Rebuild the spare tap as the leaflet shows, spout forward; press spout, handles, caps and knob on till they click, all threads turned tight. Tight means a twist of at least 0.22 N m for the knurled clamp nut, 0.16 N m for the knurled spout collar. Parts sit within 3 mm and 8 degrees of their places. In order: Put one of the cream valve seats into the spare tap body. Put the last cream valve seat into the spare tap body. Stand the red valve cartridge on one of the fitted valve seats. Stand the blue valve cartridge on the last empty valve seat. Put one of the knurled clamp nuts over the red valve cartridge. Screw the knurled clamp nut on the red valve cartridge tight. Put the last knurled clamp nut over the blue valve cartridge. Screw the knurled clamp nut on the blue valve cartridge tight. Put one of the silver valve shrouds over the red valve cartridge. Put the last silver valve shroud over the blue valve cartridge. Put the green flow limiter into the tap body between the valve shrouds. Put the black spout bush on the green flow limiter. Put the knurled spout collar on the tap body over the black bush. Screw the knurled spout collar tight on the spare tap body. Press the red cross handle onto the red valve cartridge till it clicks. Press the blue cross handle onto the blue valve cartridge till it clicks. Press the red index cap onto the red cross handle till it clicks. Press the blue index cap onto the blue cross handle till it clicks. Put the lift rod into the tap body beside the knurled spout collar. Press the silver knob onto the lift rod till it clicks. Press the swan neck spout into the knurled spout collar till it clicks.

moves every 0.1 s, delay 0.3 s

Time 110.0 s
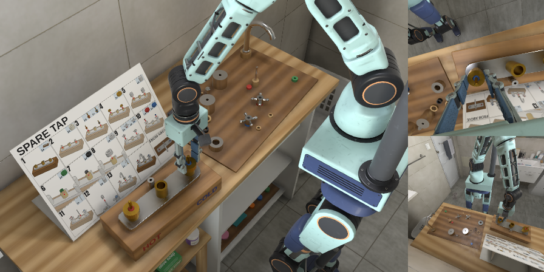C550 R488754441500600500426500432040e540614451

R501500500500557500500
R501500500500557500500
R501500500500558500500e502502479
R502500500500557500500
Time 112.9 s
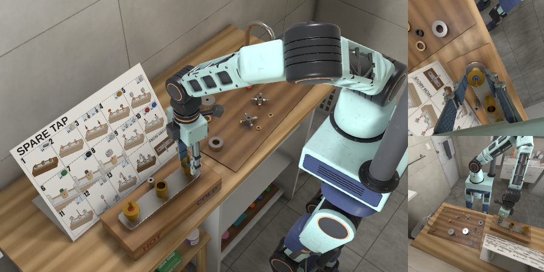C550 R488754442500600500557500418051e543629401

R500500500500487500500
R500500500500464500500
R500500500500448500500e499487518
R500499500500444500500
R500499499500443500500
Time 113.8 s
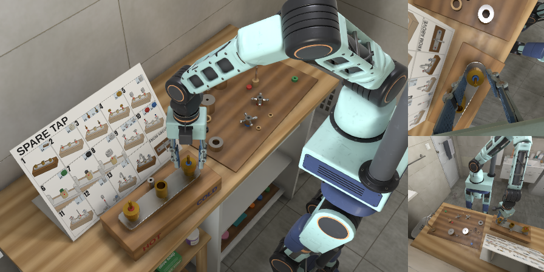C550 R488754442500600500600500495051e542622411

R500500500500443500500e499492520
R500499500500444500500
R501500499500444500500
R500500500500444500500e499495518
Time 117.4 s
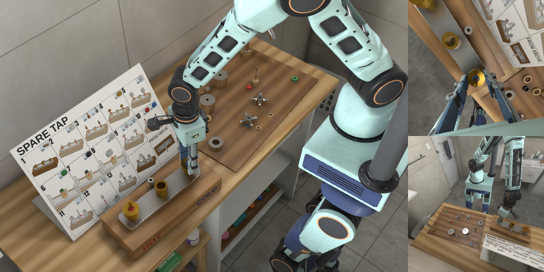C550 R487754441499600500464500593039e541615433

R501500499499557499500
R501500499499556499500
R501500499500556500500e502509477
R501500499500557500500
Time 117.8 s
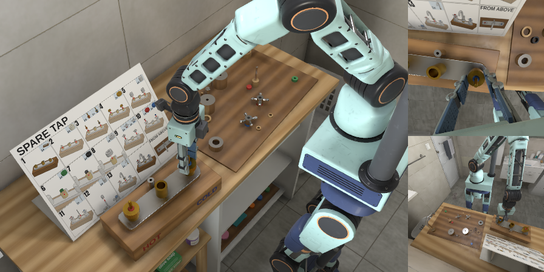C550 R487754442499600500549500587039e542617423

R501500499500556500500
R501500499500556500500e501512477
R501500499500556500500
R501500499500556499500
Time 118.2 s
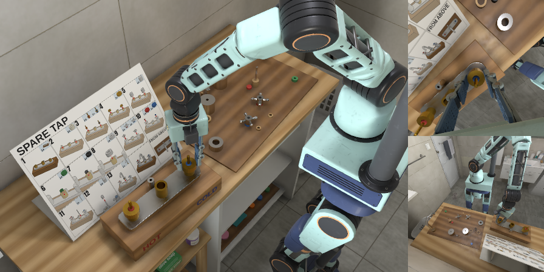C550 R487754442500600500598500519039e542621414

R500500499500556499500e501516479
R500500500500544499500
R500500500500520500500
hold
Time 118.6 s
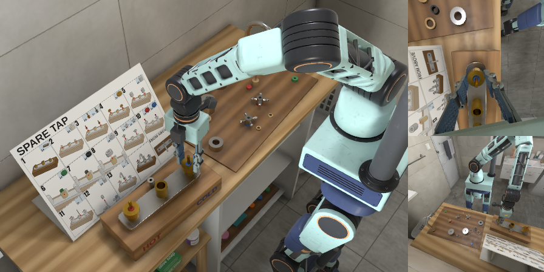C550 R488754442500600500578500438039e542626405

hold
R500500500500500500512
hold
hold
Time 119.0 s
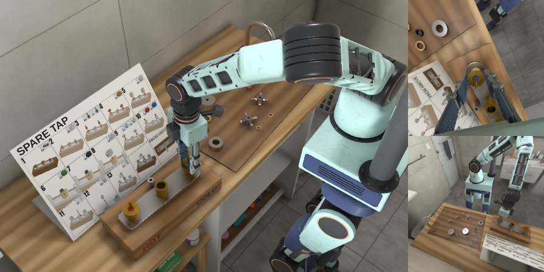C550 R488754442500600500557500418039e543629401

hold
R500500500500496500500
R500500500500476500500
R500500500500455500500e498490514
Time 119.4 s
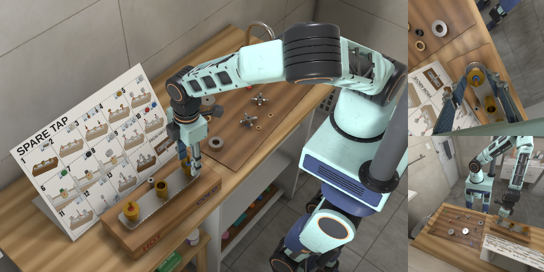C550 R488754442500600500557500418052e543629401

R500500500500445500500
R500500500500443500500
R500499500500443500500
R500499500500444500500e500490519
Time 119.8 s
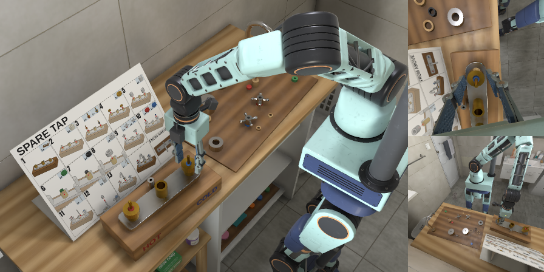C550 R488754442500600500588500452052e542626405

R500500499500443500500
R500500499500443500500
R500500500500444500500
R500500500500444500500
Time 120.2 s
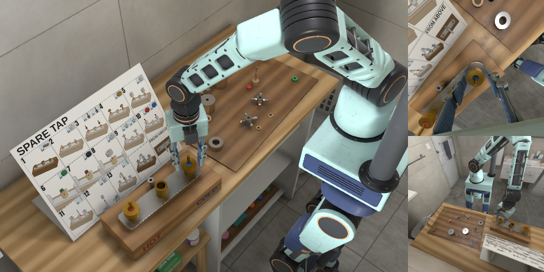C550 R488754442500600500593500537052e542621414

R500500500500444500500e499494518
R500500500500444500500
R500500500500444500500
R500500500500443500500
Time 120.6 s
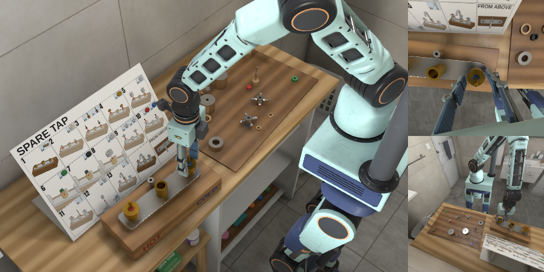C550 R488754441500600500542500591052e542617423

R500499500500443500500
R500499500500444500500e499497517
R501500500500444499500
R501501500500444500500
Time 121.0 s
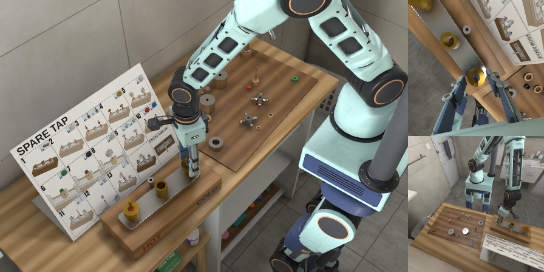C550 R488754441500600500448500586052e541615432

R500500501500444500500
R500500500500444500500
R500500500500444500500e499500516
R500500500500444500500
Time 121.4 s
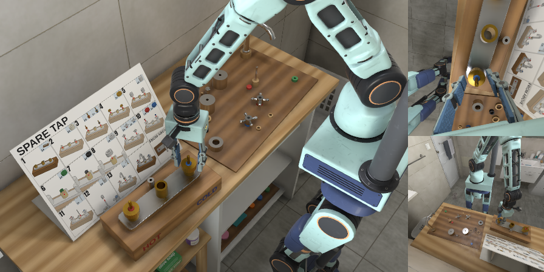C550 R488754441500600500401500516052e541614440

R500500500500444500500
R500500501500449500478
R500500500500468500500
R500500500500489500500
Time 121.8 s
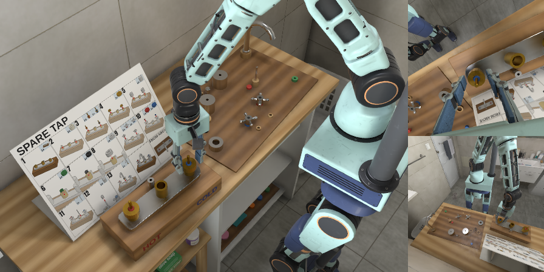C550 R488754441500600500424500435052e540614448

hold
hold
hold
R500500500500504500500
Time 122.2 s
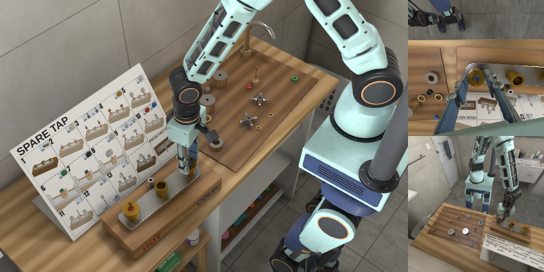C550 R488754441500600500455500411040e540614453

R500500500500523500500
R500500500500544500500e501499483
R501500500500553500500
R501500500500554500500
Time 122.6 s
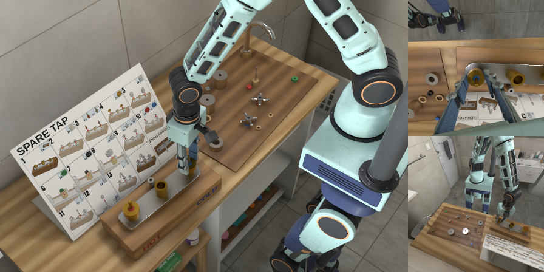C550 R488754441500600500449500414039e540614453

R501500500500554500500
R501500500500555500500e501500480
R501500500500554500500
R501500500500554500500
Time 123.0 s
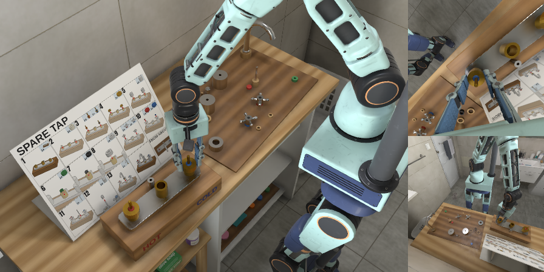C550 R488754441500600500403500476039e540614446

R501500500500554500500
R501500500500553500500e502503479
R502500500500554500500
R502500500500554500500
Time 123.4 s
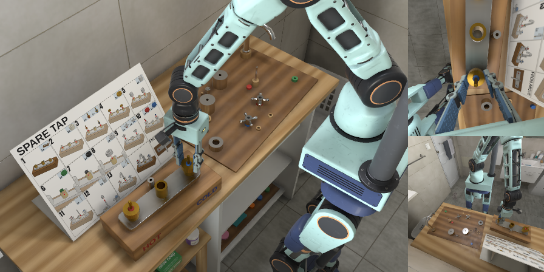C550 R487754441500600500417500556039e541614438

R501500500500553499500
R501500500500554499500
R501500499500554499500e501506479
R501500499500554500500
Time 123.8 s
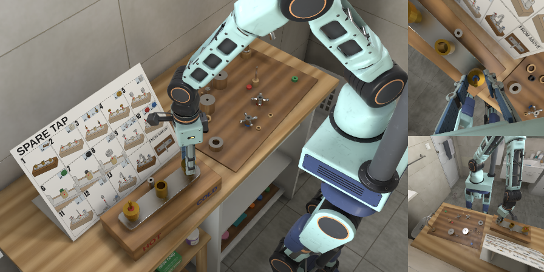C550 R487754441499600500485500599039e541615430

R501500499500554500500
R501500499500554500500e501508478
R501500499500554500500
R501500499500554500500
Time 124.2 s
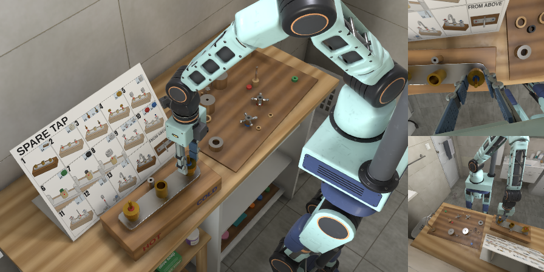C550 R487754442500600500563500577039e542618422

R501500499500554500500e501512479
R501500499500551500500
R500500499500539500500
R500500499500525500500
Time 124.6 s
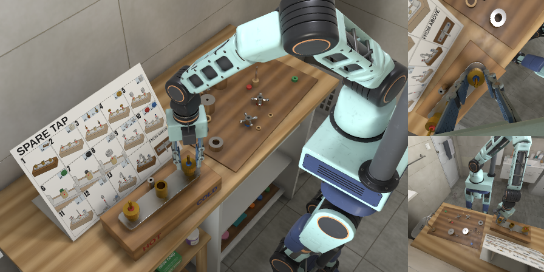C550 R487755442500600500600500506039e542622413

R500500499500513500500
hold
hold
R500500499500501500514
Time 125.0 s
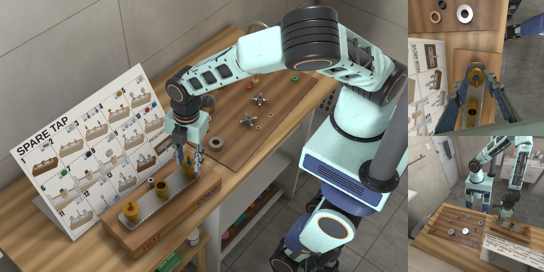C550 R488755442500600500591500458039e542625406

hold
hold
R500500501
R500498501
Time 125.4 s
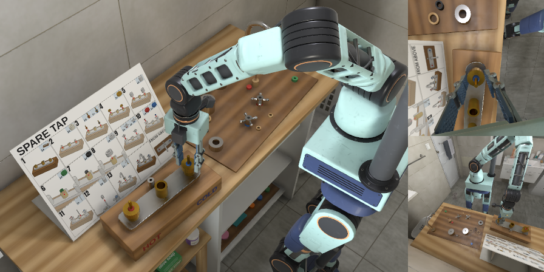C550 R488754442500600500589500455047e542625406

R501489504e505496500
R502480510500499500512e508491504
R505482526500494500500e502488515
R508490543500488500500e493489526
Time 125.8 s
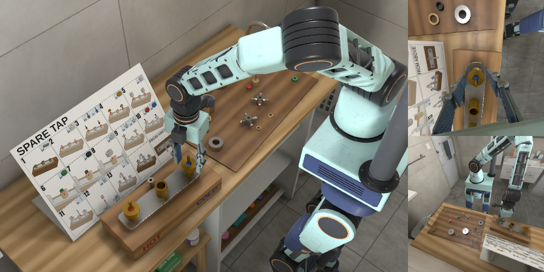C550 R487754442500600500589500454054e543625406

R509498551500480500500e488492534
R510503552500473500500e486494538
R509505553500469500500
R509506553500468500500
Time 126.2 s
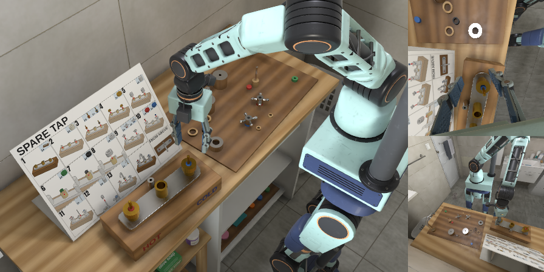C550 R490747453499600500593501463066e543621412

R509506552501469500500
R510505552501469500500
R510505552501469500500
R510506552500469500500
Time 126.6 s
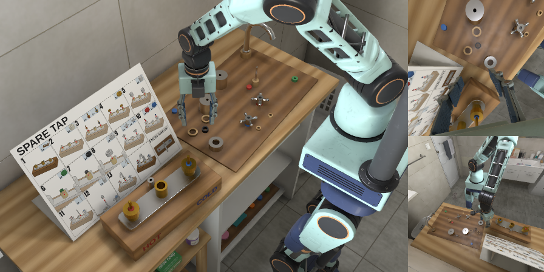C550 R494749476500600499600500507066e537618430

R509508550500473500500e493508538
R509510548501479500500e493511534
R507514536501488501500e492512528
R505518524500495501500e492512521
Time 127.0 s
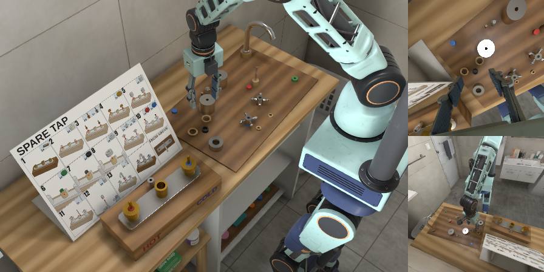C550 R498752499500600499585500552066e534619449

R502516512e493510513
R500512503501500500500e495507505
R499506500
R500502499
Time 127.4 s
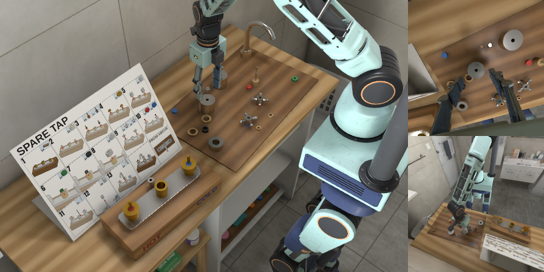C550 R501759516500600499572501569066e530624462

hold
hold
R499508501
R498516501
